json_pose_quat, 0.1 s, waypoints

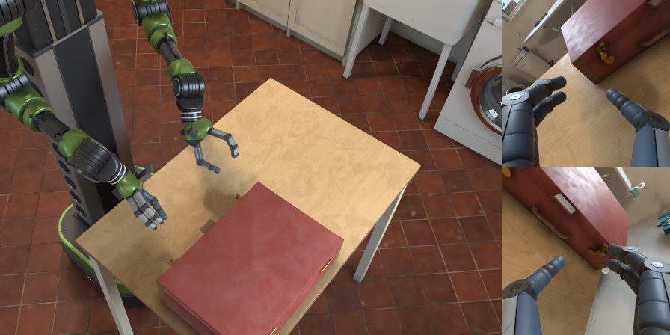R 444 -182 139, 88 0 -47, 37 -62 69, 57, tips 0 -37 146, 12 36 147, -12 36 147. L 443 81 131, 90 0 -44, -30 -72 -62, 54, tips 0 36 145, 12 -35 147, -12 -35 147. Base. Camera 1065 -647 1323, -36 50 -79, 77 63 5
{"right": {"position": [0.444, -0.182, 0.139], "rotation": [0.225, 0.773, 0.372, 0.463], "gripper": 0.057, "thumb": [0.000, -0.037, 0.146], "index": [0.012, 0.036, 0.147], "middle": [-0.012, 0.036, 0.147]}, "left": {"position": [0.443, 0.081, 0.131], "rotation": [0.198, -0.787, 0.317, -0.491], "gripper": 0.054, "thumb": [0.000, 0.036, 0.145], "index": [0.012, -0.035, 0.147], "middle": [-0.012, -0.035, 0.147]}, "base": [0.000, 0.000, 0.000]}

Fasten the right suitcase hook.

{"right": {"position": [0.431, -0.174, 0.166], "rotation": [0.232, 0.765, 0.388, 0.458], "gripper": 0.069, "thumb": [0.000, -0.045, 0.146], "index": [0.012, 0.044, 0.147], "middle": [-0.012, 0.043, 0.147]}, "left": {"position": [0.425, 0.096, 0.159], "rotation": [0.205, -0.783, 0.333, -0.484], "gripper": 0.068, "thumb": [0.000, 0.044, 0.145], "index": [0.012, -0.043, 0.147], "middle": [-0.012, -0.043, 0.147]}}
